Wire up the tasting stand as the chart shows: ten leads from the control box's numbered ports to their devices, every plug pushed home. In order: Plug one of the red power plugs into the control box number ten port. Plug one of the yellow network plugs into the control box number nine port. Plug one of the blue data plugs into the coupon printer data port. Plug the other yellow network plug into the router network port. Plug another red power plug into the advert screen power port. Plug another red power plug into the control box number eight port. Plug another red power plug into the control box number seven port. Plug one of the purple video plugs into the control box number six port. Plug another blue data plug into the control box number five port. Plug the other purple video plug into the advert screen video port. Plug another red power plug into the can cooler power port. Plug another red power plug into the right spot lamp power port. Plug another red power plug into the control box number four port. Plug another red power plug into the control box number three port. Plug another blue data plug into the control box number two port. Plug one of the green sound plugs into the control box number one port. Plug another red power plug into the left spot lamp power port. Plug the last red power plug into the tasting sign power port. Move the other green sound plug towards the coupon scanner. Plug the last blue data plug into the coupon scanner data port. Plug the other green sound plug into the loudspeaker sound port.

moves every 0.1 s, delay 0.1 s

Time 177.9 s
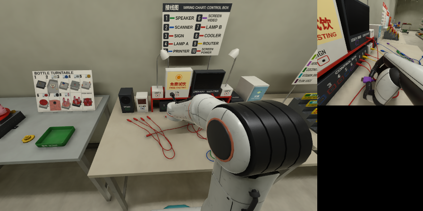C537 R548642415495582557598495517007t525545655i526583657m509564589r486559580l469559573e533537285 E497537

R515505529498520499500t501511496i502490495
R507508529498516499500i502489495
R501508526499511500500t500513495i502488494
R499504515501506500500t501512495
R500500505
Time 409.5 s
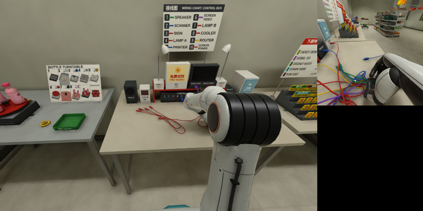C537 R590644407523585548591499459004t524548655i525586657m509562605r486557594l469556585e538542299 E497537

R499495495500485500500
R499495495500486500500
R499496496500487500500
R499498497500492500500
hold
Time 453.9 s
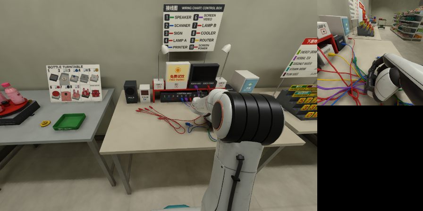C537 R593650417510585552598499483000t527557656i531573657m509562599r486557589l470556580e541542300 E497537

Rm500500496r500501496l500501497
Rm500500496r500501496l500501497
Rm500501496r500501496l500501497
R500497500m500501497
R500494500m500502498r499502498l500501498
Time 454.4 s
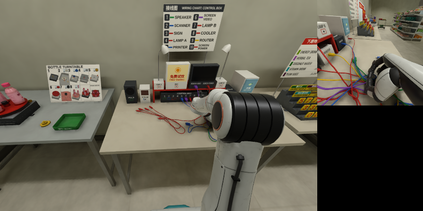C537 R593650417510585552598499483000t527557656i531573657m509562592r486558582l469558574e541542300 E497537

R500492499m500502498
R501492499500499500500m500501499r499502499
R501492499r500502499
R500492499
R500494499
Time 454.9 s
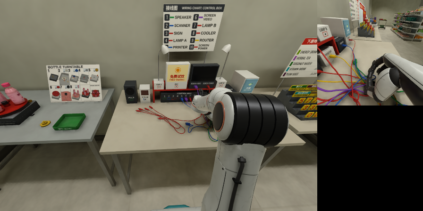C537 R593646417510585552599499483000t527557656i531573657m509564589r486561580l469559572e541542298 E497537

hold
hold
hold
hold
R502496498501501500500
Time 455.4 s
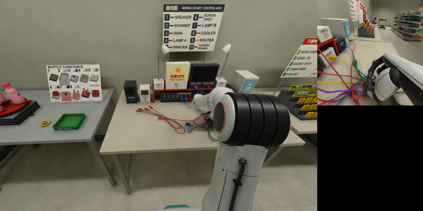C537 R593645417510585552599499483000t527557656i531573657m509564589r486561579l469559572e541541298 E497537

R503493497501503500500
R504491497500503500500
R504492497500503500500
R504492496500503500500
R504492496500503500500
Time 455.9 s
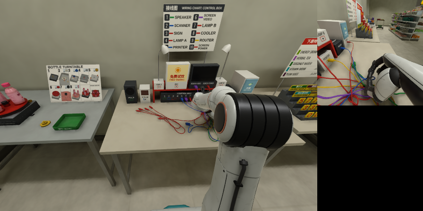C537 R595642416512585552598499479000t527557656i531573657m509564589r486561579l469559572e541541297 E497537

R504492497500503500500
R505493497500503500500
R506495495500505500500
R507497494500506500500
R507498494500507500500
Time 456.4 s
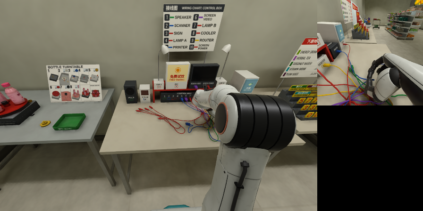C537 R597639414515585551596499473000t527557656i531573657m509564589r486561579l469559572e541541296 E497537

R507497493500507500500
R507497493500507500500
R508498493500507500500
R508498494500507500500
R507497494500507500500
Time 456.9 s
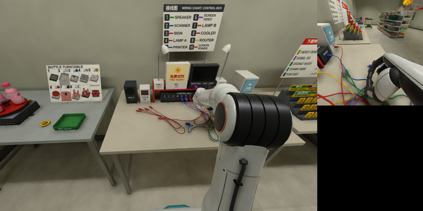C537 R602638411521585549592500460000t527557656i531573657m509564589r486561579l469559572e542541298 E497537

hold
hold
hold
hold
hold
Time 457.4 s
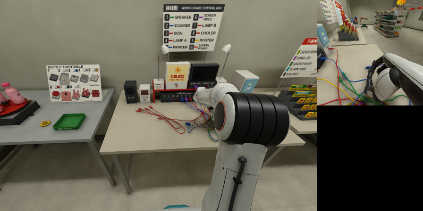C537 R604637409524585547589500455000t527557656i531573657m509564589r486561579l469559572e542542299 E497537

hold
R501500499
R503502497500501500500
R506505496500503500500
R507506496500503500500
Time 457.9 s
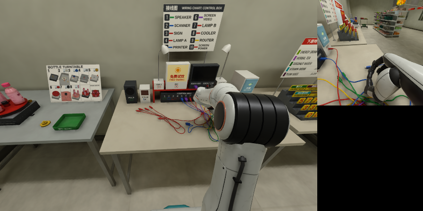C537 R604638409524585547589500454000t527557656i531573657m509564589r486561579l469559572e542542299 E497537

R507506496500503500500
R507505495500503500500
R507505495500503500500
R507506495500503499500
R506507495500503499500
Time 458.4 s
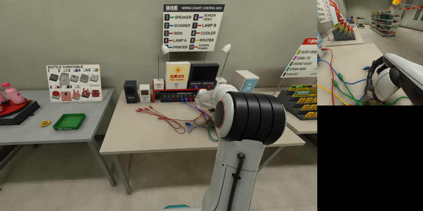C537 R608641407527585546586500449000t527557656i531573657m509564589r486561579l469559572e543543301 E497537

R504508496500502500500
R503510497
R503512498
R503512498
R502512497
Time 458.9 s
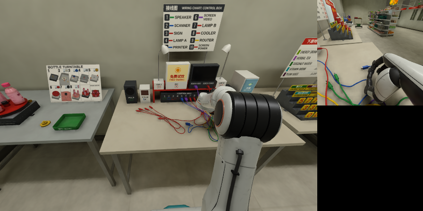C537 R611647406529585545585499447000t527557656i531573657m509564589r486561579l469559572e544544304 E497537

R502510497
R501506498
hold
hold
hold
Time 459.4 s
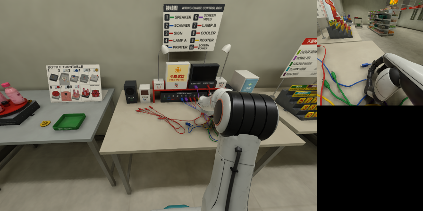C537 R612651405529585545585499447000t527557656i531573657m509564589r486561579l469559572e545545306 E497537

Rt499510494i498490493m500500501r500500501l500500501
Rt498502497i497498496m500498507r500499502l500500504
Rt498492499i497509499m500498512r500498507l501497509
Rt499489500i496514500m499501511r500497508l501497510
Rt499488501i496514501m499500509
Rt500494500i498507500l501499504
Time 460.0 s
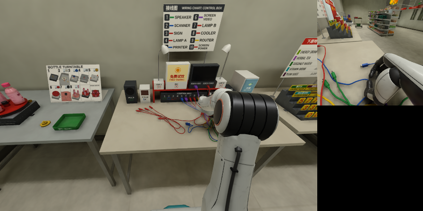C537 R612651405529585545585499447000t525551654i527581656m509562600r486559586l469556580e545545306 E497537

Rt500498500m500499502r500500503
Rm500500501
Rr500500503
Rr500500503
hold
Rr500499502
R500496499
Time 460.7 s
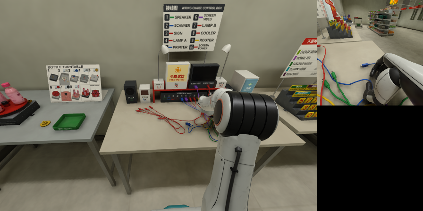C537 R612651405529585545585499447009t525545655i525588656m509562605r486558593l470555584e545545306 E497537

R500491499
R500487500
R500487500
R500490499
hold
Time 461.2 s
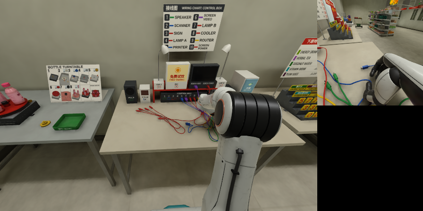C537 R612647405529585545585499447009t525545655i525588656m509562605r486557594l470555584e545544304 E497537

R500498499t500501500
hold
hold
hold
R500499500500501500500
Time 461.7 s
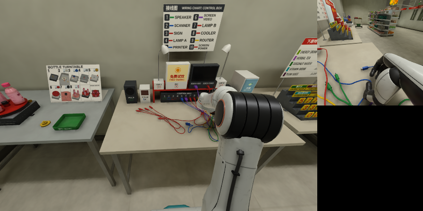C537 R612646405529585545585499447009t525545655i525588656m509562605r486557594l470555584e545544303 E497537

R500497506500503500500t500501499i500499500
R499495513500506500500t500504498i500496498m500500498r500500498l500500498
R499493516500508500500t500501500i500499500m500499500r499500500l501500500
R499494517500508500500t500504499i500496499m500500498r500501498l500500499
R500498517500507500500t500500501i500500501m500500502r500500501l500500501
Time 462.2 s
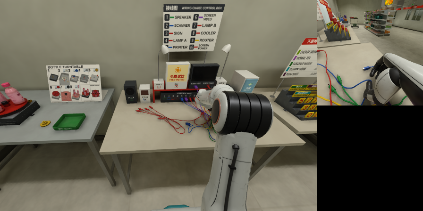C537 R612644410532585542580499440005t525548654i525586655m509562604r486557593l470555583e545547309 E497537

R500501518500507500500t500502499i500498499m500501500r500500499
R500502519500508500500t500499501i500500501m500500502r500500501
R500502519501507500500
R500503519501507500500m500500501
R500503518501507500500t500499500
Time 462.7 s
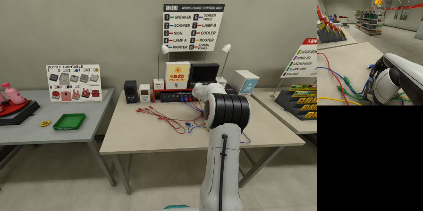C537 R612644420538585537570500429004t525548654i525586657m509561605r486557593l469555584e546557322 E497537

R501506516500505500500
R502508514500503500500
R503509513501503500500t500499500
R502509512501503499500
R501506507
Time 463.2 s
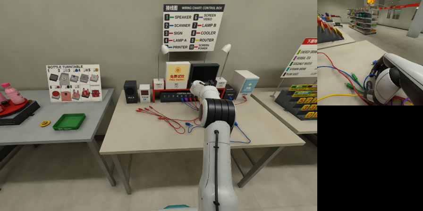C537 R612648429541585533563500422005t525547654i525586657m509561605r486557594l469555584e547569333 E497537

hold
R501498499
Rt500500501
hold
hold
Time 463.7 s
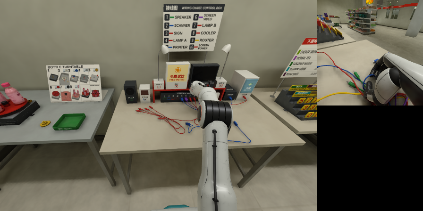C537 R613649431542585533562500421006t524547654i525586657m509561605r486557594l469555584e547571335 E497537

hold
hold
hold
hold
R500499498
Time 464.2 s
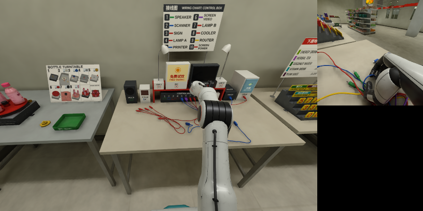C537 R613649431542585533562500421006t524547655i525586657m509561605r486557594l469555584e547571335 E497537

R499496494500499500500t500501499
R499492488500498500500
R499489485500497500500
R499490485500496500500
R500494486500496500500
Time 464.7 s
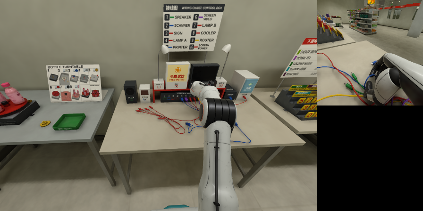C537 R613647427541585534564500423005t524548654i525586657m509561605r486557594l469555584e547566330 E497537

R500498485500495500500
R500499484500495501500
R500499484500495501500
R500499485500495500500
R499499485499495500500
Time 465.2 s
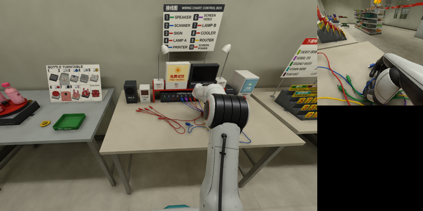C537 R612646419537585538571500430005t524548654i525586657m509561605r486557594l469555584e546556321 E497537

R499498485499495500500
R500499484500494500500
R500501485500494500500
R500504486500495500500
R501505487500496500500
